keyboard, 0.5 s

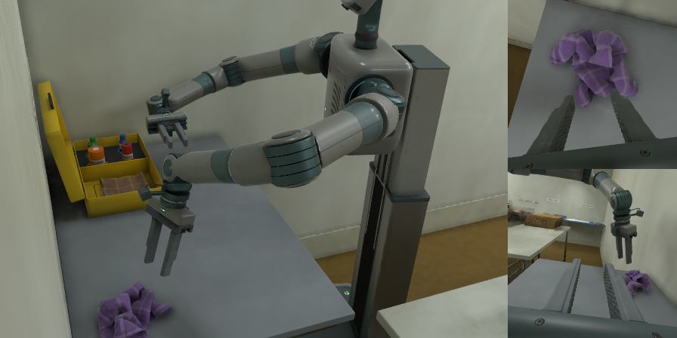R -207 798 1550, 37 4 -93, -93 0 -37, 36. L -206 904 1093, -23 95 -22, -71 0 70, 56. Base. Camera 1045, 2 49 87, 100 -4 0

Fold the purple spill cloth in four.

L> d26 f36 k11 e2 j10
